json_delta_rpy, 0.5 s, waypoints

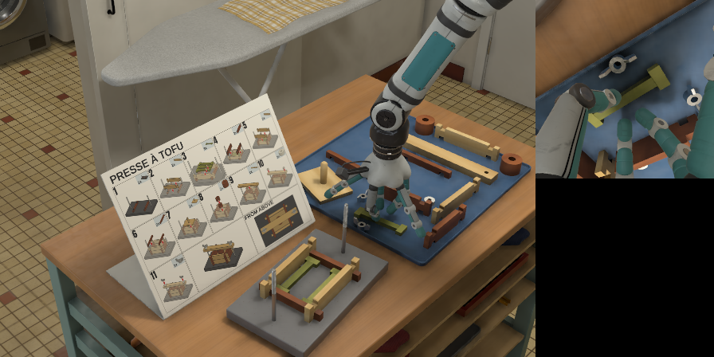R 572 101 40, 0 0 -100, -4 -100 0, 25, tips 0 -21 147, 113 -36 129, 12 17 147, -12 17 147, -113 -36 129. Base. Camera 15 1333 1086, 46 -67 -59, -82 -57 -1

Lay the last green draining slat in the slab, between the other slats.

{"arm": {"position": {"x": -1.2, "y": 0.1, "z": -20.6}, "rotation": {"roll": -0.1, "pitch": 0.0, "yaw": 0.0}, "thumb": {"thumb_x": 0.0, "thumb_y": 0.2, "thumb_z": -0.1}, "index": {"index_x": 0.3, "index_y": 0.0, "index_z": -0.2}, "middle": {"middle_x": 0.0, "middle_y": 0.1, "middle_z": 0.0}, "ring": {"ring_x": 0.5, "ring_y": -0.3, "ring_z": 0.1}, "little": {"little_x": 0.0, "little_y": 0.1, "little_z": 0.1}}}
